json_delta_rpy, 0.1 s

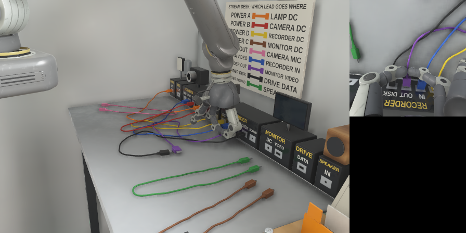R 585 -257 889, 9 -2 -100, 21 98 0, 0, tips 0 -13 158, 30 124 157, 0 10 160, -30 124 158. Base. Camera -112 -824 1267, 62 71 -34, 75 -66 0

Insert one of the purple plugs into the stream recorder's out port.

{"arm": {"middle": {"middle_x": 0.0, "middle_y": -0.4, "middle_z": -1.0}}}
